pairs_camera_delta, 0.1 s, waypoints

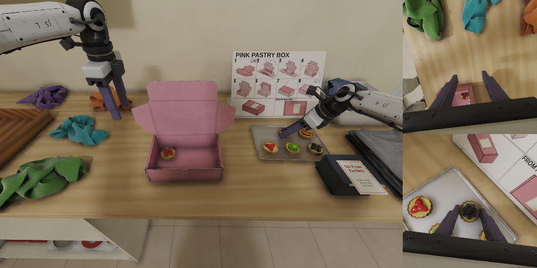R 366 -9 714, -30 40 86, 76 -45 47, 56. L -270 -82 554, -4 72 69, 1 -69 72, 64. Base. Camera 504, 0 -73 -69

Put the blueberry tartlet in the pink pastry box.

R: position x=+0 y=+0 z=-1 rotation rx=+0.1 ry=-0.4 rz=-0.1 grip=-1 | L: position x=+0 y=+0 z=+1 rotation rx=-0.2 ry=+0.5 rz=+0.2 | base forward=+0 left=+0 turn_left=+0.0
